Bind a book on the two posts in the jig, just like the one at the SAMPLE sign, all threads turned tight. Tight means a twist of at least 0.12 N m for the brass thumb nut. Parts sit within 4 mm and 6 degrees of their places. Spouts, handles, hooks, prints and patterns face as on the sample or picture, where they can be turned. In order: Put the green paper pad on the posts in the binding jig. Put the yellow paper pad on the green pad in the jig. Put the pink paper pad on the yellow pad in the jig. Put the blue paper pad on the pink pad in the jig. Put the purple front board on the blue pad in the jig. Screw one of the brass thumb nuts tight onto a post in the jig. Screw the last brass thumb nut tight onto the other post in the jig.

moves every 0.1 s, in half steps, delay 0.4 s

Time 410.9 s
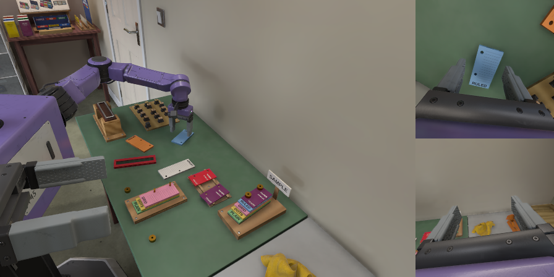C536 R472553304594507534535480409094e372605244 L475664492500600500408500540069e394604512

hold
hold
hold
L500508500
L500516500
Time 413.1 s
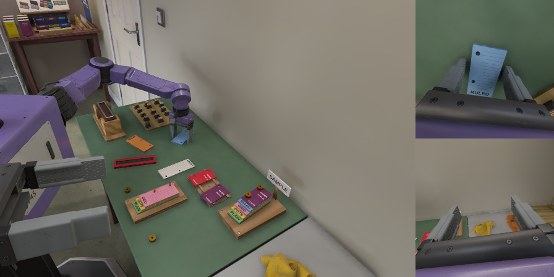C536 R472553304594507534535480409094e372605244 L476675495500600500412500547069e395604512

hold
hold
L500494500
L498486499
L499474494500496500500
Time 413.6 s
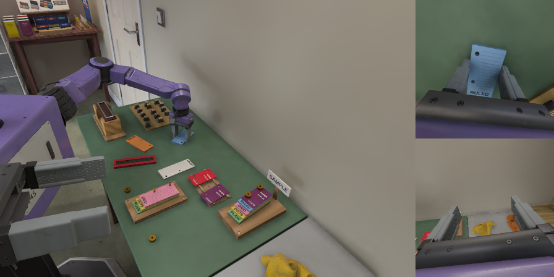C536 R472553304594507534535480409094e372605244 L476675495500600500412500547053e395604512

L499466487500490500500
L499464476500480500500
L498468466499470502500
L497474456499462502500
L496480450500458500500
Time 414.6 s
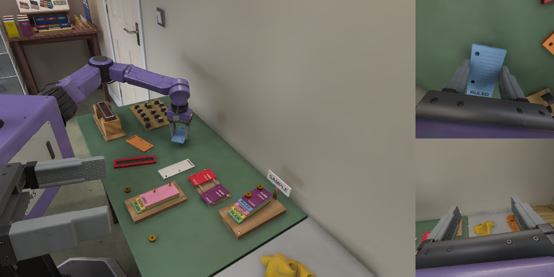C536 R472553304594507534535480408094e372605244 L475666486500600501402500521053e395603511

L495486447500454500500e518496497
L495486447498454499500e520498494
L495488447497454501500
L495488447498454499500
L495488447500456500500
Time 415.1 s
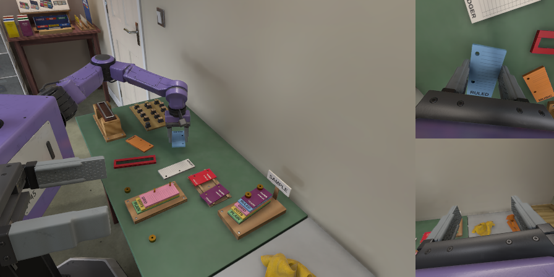C536 R472553304594507534535480408094e372605244 L474662474500600500401500485053e398601511

L495488447500456500500
L496490446500454500500
L495492447500454500500
L495492447500454500500
L495492447499454502500
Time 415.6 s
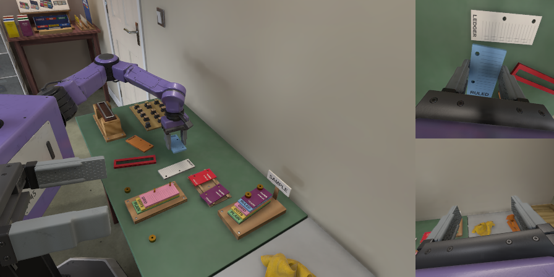C536 R472553304594507534535480408094e372605244 L473660462501600500413501451053e403600509

L495494447497454501500
L495496447498454499500
L495496447500454500500
L496496446500454500500
L496498446500454500500e535500482
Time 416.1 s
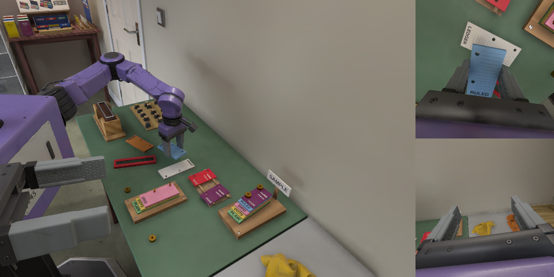C536 R472553304594507534535480408094e372605244 L472658450500600500436500423053e409597507

L495498447500454500500
L495498447500454500500
L495498447500454500500
L495502447498454499500
L495502447498454499500
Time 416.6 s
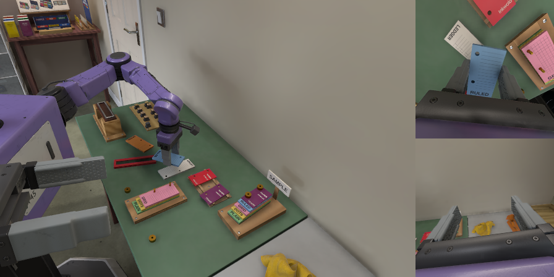C536 R472553304594507534535480408094e372605244 L471657437500600500467500406053e417596503

L495504447500456500500
L495504447500456500500
L497504448500454500500
L497506448498454499500
L495506447500454500500
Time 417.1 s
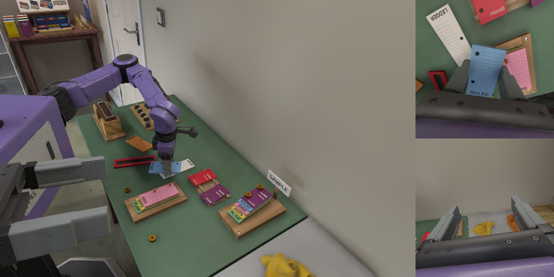C536 R472553304594507534535480408094e372605244 L470657425501600500503500400053e425596498

L495506452500458500500
L496504457500464500500
L497504470498474499500
L498502480498482499500
L499502490
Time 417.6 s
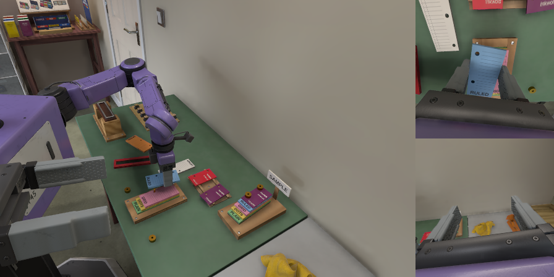C536 R472553304594507534535480408094e372605244 L469658414500600501538500407053e433596490

hold
hold
hold
L500504500
L500508500
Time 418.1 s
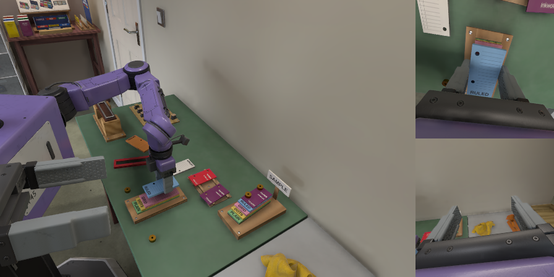C536 R472553304594507534535480409094e372605244 L468659408501600500553500415053e437597486

L500514500e502516501
L498518499e502518501
L498522499e502518501
L500526500500498500500e502508497
L500524500e502508497
L500522500
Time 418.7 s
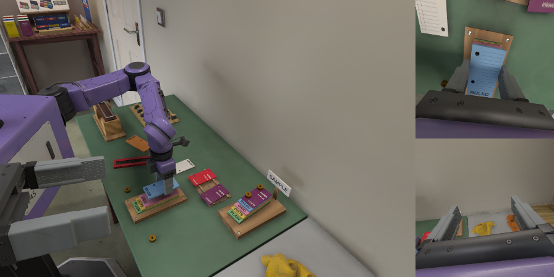C536 R472553304594507534535480408094e372605244 L468661408501600500552500415053e438598486

hold
hold
hold
hold
hold
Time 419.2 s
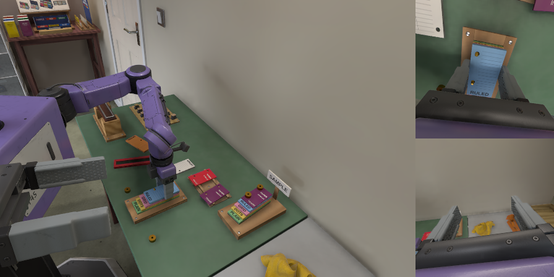C536 R472553304594507534535480408094e373605244 L468666408501600500553500415053e438601486

L500502500500500500516
hold
hold
hold
L500496500
L500488500
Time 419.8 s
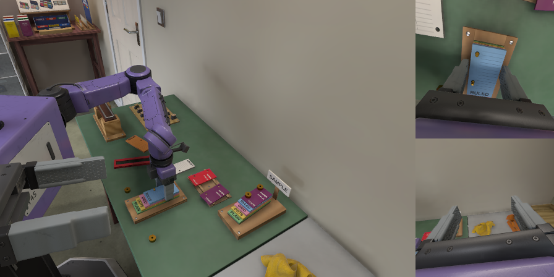C536 R472553304594507534535480409094e373605244 L468667408500600500553500415070e438602486

L504478500
L513468501501500498500
L530464505505498496500
L553462505508496491500
L579470509511492486500
L604482511514490481500
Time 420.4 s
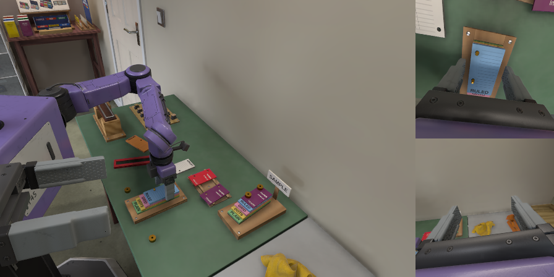C536 R472553304594507534535480409094e373605244 L468664408500600500553500415069e438601486

L619496513515490479500
L626506513517490477500
L621514514517490477500
L607516513514490478500
L586516509511492483500
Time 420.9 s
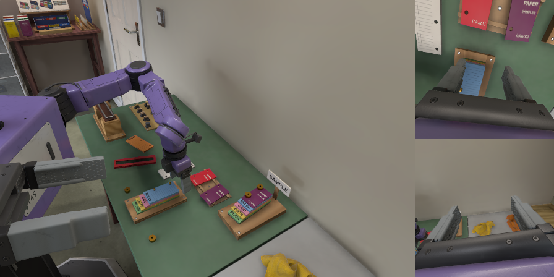C536 R472553304594507534535480408094e373605244 L484658409509599508557501418069e441596481

L560514507507496488500
L536510503505498492500
hold
hold
L502500501
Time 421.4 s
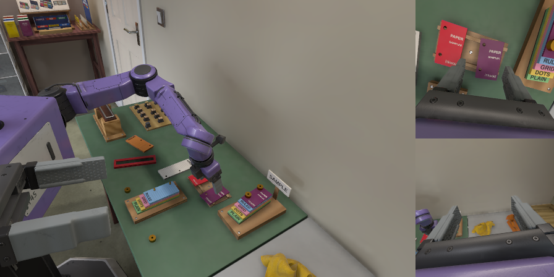C536 R472553304594507534535480408094e373605244 L508661412522595520563501422069e447595470

hold
hold
L500508500
L500516500498500499500
L500530500
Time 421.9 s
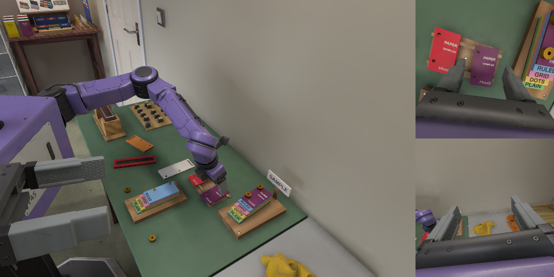C536 R472553304594507534535480409094e373605244 L511661412525594522564501423069e448595467

L500538500
L499540502
L500534500
L500524500
L500514500
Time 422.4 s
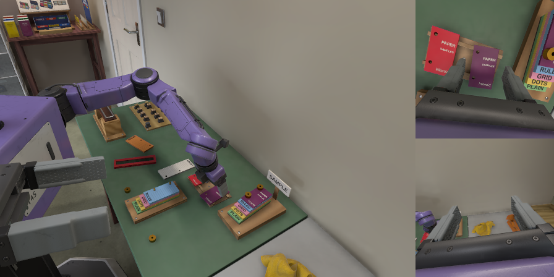C536 R472553304594507534535480408094e373605244 L512665412525594521564500423069e448597467

L500506500
hold
hold
L500500500500500500481
hold
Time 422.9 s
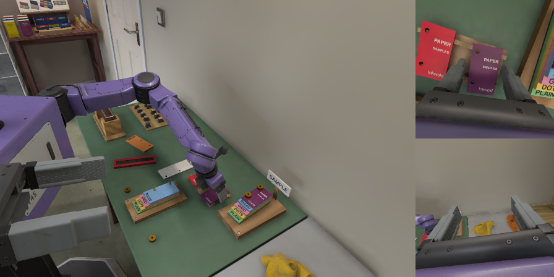C536 R472553304594507534535480408094e373605244 L512671412525594521564500423069e449600467

hold
hold
L500498500
L499492502
L497484501
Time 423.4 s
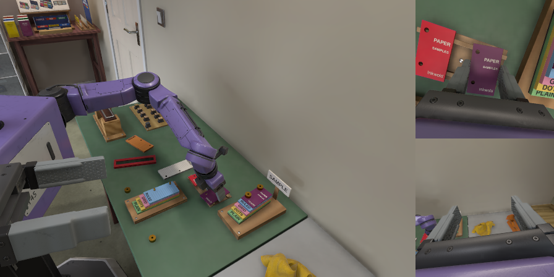C536 R472553304594507534535480409094e373605244 L512671412525594521564500423053e449601467

L488472500
L473462497500502500500
L449456494500504500500
L427452492500506500500
L407458491500508500500e477478540
L391464489500510500500
L383478488499510502500
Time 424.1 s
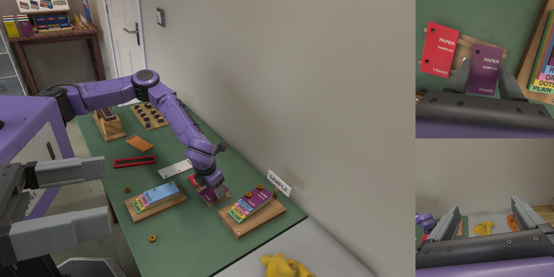C536 R472553304594507534535480409094e373605244 L510667412526594521563500423053e448598468

L381486487501510503500
L389498489501510503500
L403502489502510501500
L427506492
L451506495
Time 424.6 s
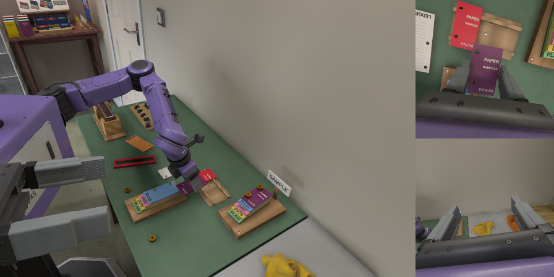C536 R472553304594507534535480409094e372605244 L489658410528594519558499419053e443593477

L475504499499502502500
hold
hold
hold
L500504500
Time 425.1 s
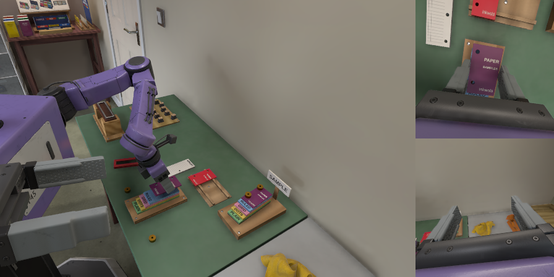C536 R472553304594507534535480409094e372605244 L469658408529594517553499415053e441592480

L500508500
L500514500
L500518500
L500520500
L500520500
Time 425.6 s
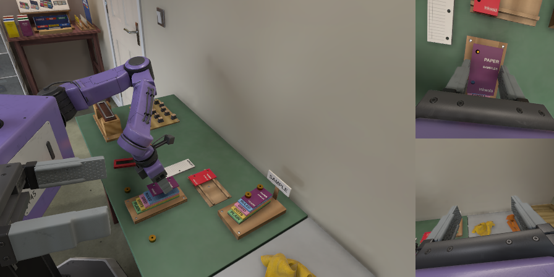C536 R472553304594507534535480409094e372605244 L468659408528595517553499415053e441592480

L500516500
L500512500
L500506500
hold
hold
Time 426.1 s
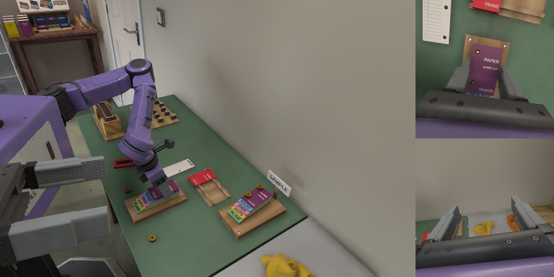C536 R472553304594507534535480409094e372605244 L468663408528595517553499415053e441594480

L500502500500500500517
hold
hold
hold
L500496500
L500490500
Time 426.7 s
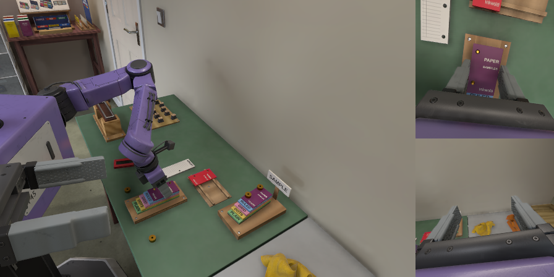C536 R472553304594507534535480409094e372605244 L468664408528595517553500415065e441594480

L499480494500498500500
L499474487497494501500
L497472475493486503500
L496476462490478505500
L493482446486472508470
L493492436483466508500
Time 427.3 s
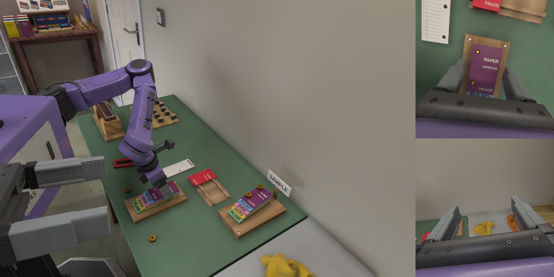C536 R472553304594507534535480409094e372605244 L468663408528594517553499415070e441594480

L491500431482462510500
L492506429484460511500
L491510428484460511500
L491514428485460512500
L491518428485460512500
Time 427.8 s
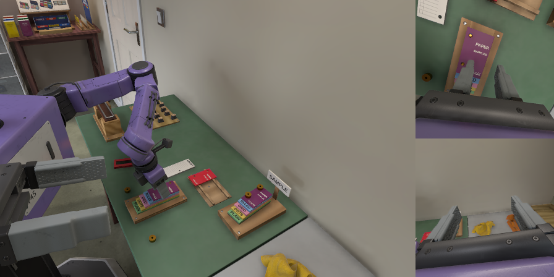C536 R472553304594507534535480408094e372605244 L467658398522597513567495426040e445594474

L491520428487460513500
L493522432488462511500
L493522439491464511500
L495518452493472507500
L495512466494480506500
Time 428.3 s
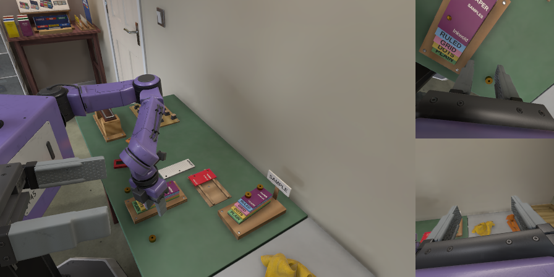C536 R472553304594507534535480408094e372605244 L465660382509599507587495451040e451601462

L497508482495490504500
hold
hold
L500500500
hold
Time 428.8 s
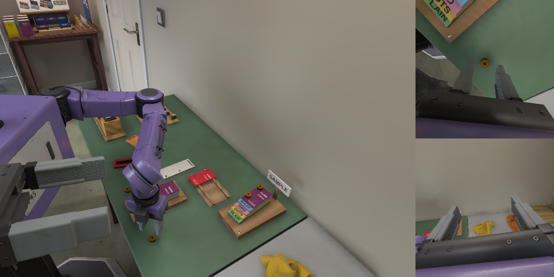C536 R472553304594507534535480408094e372605244 L464665369501600501597500475040e453609452

hold
L500506500
L500516500
L500528500501498498500
L502538501
L502538501
L500534500
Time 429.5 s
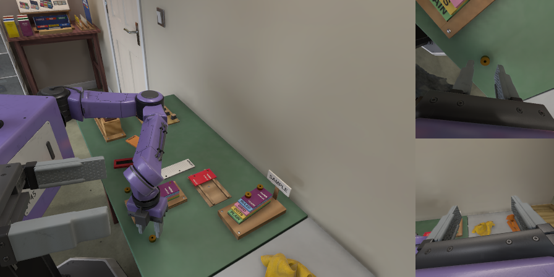C536 R472553304594507534535480409094e372605244 L463666368499600500597501477040e453610452

L500522500
L499516502
hold
hold
L500500500
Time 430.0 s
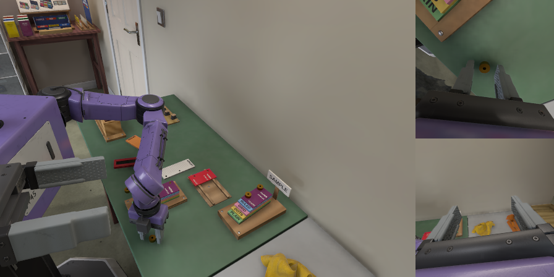C536 R472553304594507534535480408094e372605244 L464673368500600501597500477040e453614451

L500500500500500500460
hold
hold
hold
L500496500
L500490500
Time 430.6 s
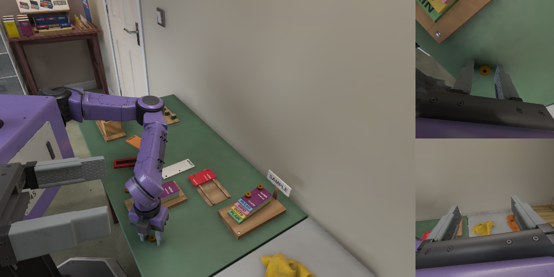C536 R472553304594507534535480409094e372605244 L464675368500600501597500477031e453615451

L501478506500498500500
L502466515500494500500
L505454534500486500500
L509448553500478500500
L513446574500470500500
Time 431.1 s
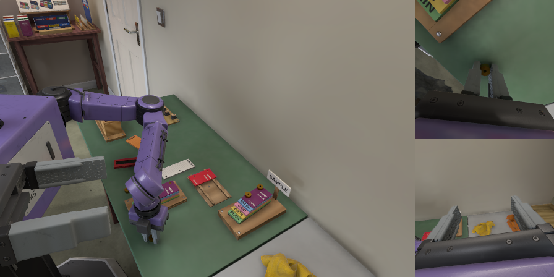C536 R472553304594507534535480409094e372605244 L464674368500600501597500477019e453614451

L517450591500462500500
L517454600500458500500
L517460605502456501500
L517468605502456501500
L517476605502456501500
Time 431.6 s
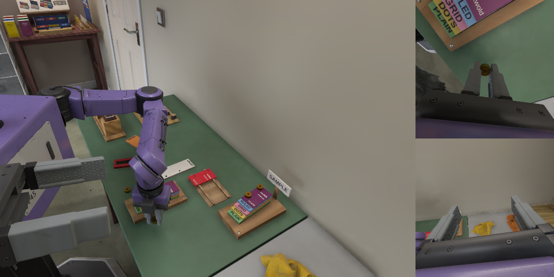C536 R472553304594507534535480409094e372605244 L465663379500600500600500492019e451610460

L518482599500458500500e451502571
Re500498500 L516486588500464500500
L512492571502472501500
L507498549502480501500
L506496528502488501500
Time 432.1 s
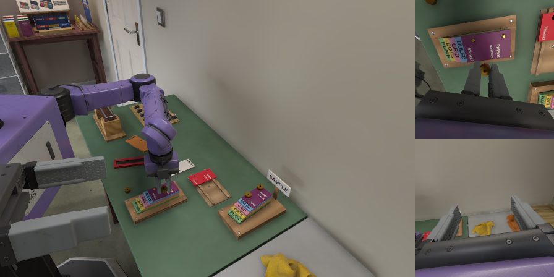C536 R472553304594507534535480409094e372605244 L470655402500600500596500526019e443607479

L503498511500494500500
hold
hold
hold
hold
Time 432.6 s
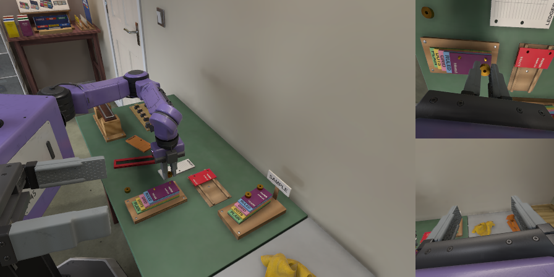C536 R472553304594507534535480409094e372605244 L472654415500600500590500543019e435607489

L500506500
L500512500
L500524500
L502530501
L500534500
L500530500
L500524500
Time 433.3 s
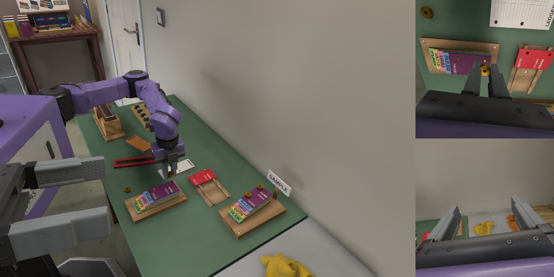C536 R472553304594507534535480409094e372605244 L472655415500600500590500544019e435608490

L500518500
L500512500
L500506500
L500502500
L500502500500506500500
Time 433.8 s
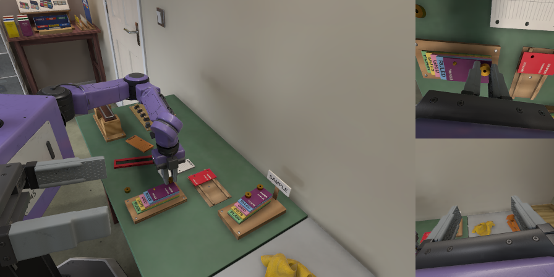C536 R472553304594507534535480409094e372605244 L472661415500600500590500544019e434611490

L500502500500544500500
L500502500500586500500
L500502500500618500500
L500502500500626500500
L500502500500628500500
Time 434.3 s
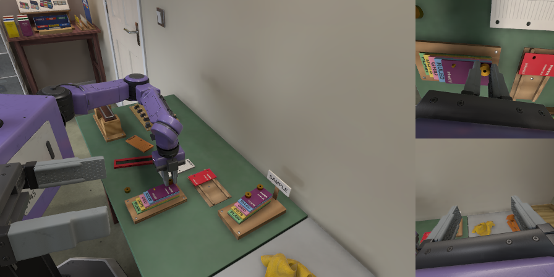C536 R472553304594507534535480409094e372605244 L472663415500600500591500542019e434611490

L500504500500628500500
L500504500500628500500
L500504500500628500500
L500504500500628500500
L500504500500628500500e500488500
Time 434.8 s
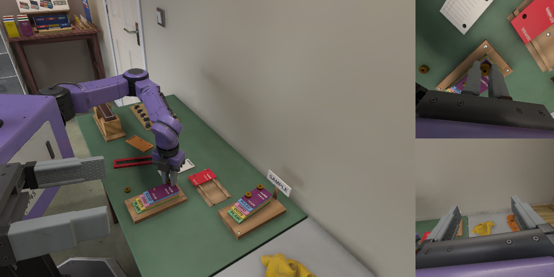C536 R472553304594507534535480408094e372605244 L472663415500600500589500455019e434606490

L500504500500628500500
L500504500500628500500
L500504500500628500500
L500504500500626500500
L500504500500626500500
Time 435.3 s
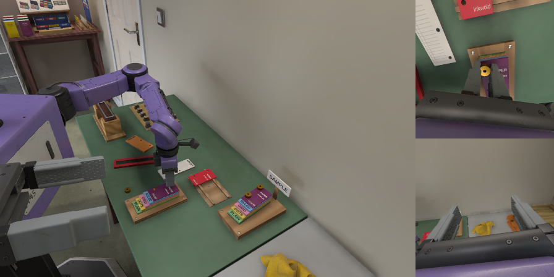C536 R472553304594507534535480408094e372605244 L472663415500600500510500401019e434601490

L500504500500628500500e499486497
L500504500500628500500
L500504500500628500500
L500504500500628500500
L500504500500628500500
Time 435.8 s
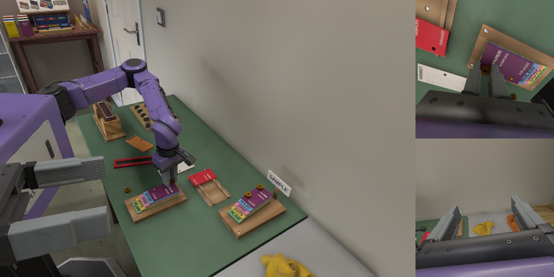C536 R472553304594507534535480409094e371604245 L472663415500600500422500437019e434597490

L500504500500628500500e501486494
L500504500500628500500
L500504500500628500500
L500504500500628500500
L500504500500628500500e502492497
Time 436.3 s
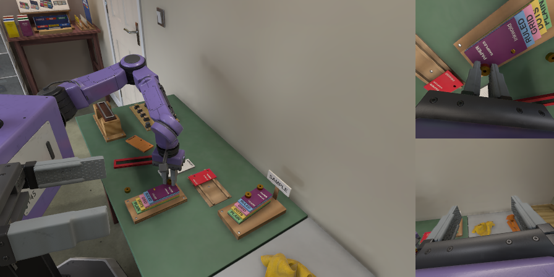C536 R472553304594507534535480409094e372605244 L472663415500600499405500532019e434593489

L500504500501628498500
L500504500500628500500
L500504500500620500500
L500504500500582500500
L500504500500540500500
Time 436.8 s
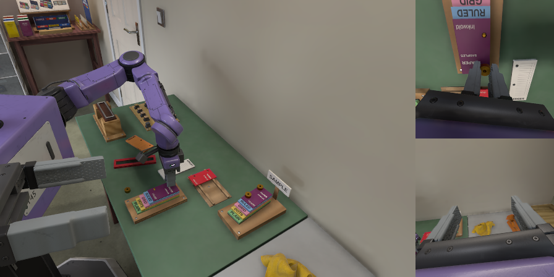C536 R472553304594507534535480408094e372605244 L472663415500600500475500597019e434590488

hold
L499504502500502500500
hold
hold
L500504500500454500514
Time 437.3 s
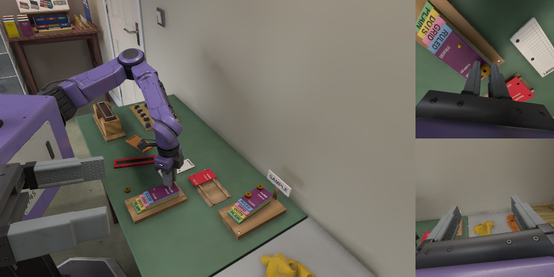C536 R472553304594507534535480408094e372605244 L472663415500600500540500591019e434587487

L500504500500408500500
L500502500500374500500e501520506
L500498500502368501500
L498498499500368500500
L500498500500368500500
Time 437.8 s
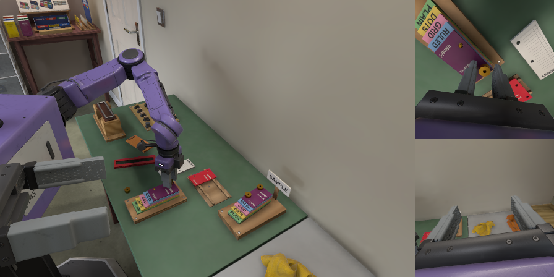C536 R472553304594507534535480408094e372605244 L472663415500600500528500596033e434588487

L500500500500370500500
L502500501500370500500
L500500500500368500500e501518503
L497500501500368500500
L500500500500368500500
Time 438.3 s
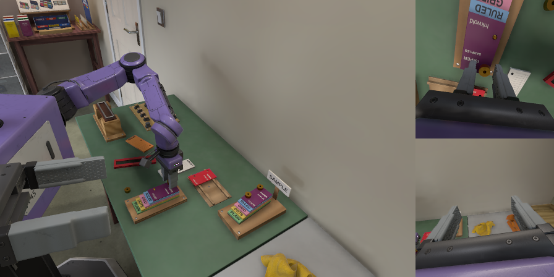C536 R472553304594507534535480409094e372605244 L472663415500600500433500574033e434591488

L500500500500370500500
L500498500500370500500e501522503
L500500500500370500500
L500500500500368500500
L500500500500368500500
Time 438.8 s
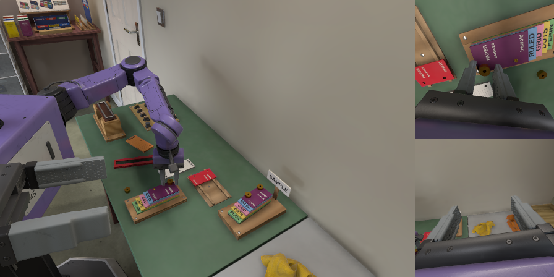C536 R472553304594507534535480409094e372605244 L472663415500600500402500480033e434595489

L500500500500368500500
L500498500500368500500
L500500500500368500500e500524504
Re500500500 L500500500500370500500
L499500502502370501500
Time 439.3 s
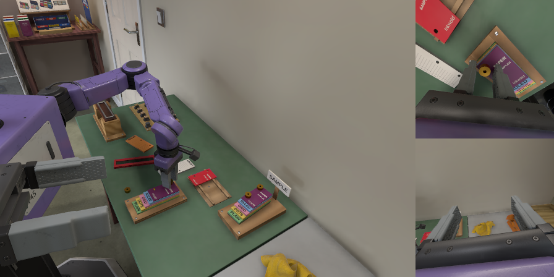C536 R472553304594507534535480409094e372605244 L472663415500600499466500406033e434599490

L499500502502370501500
L500498500500368500500
L501500498500368500500
L500500500500368500500
L500500500500370500500
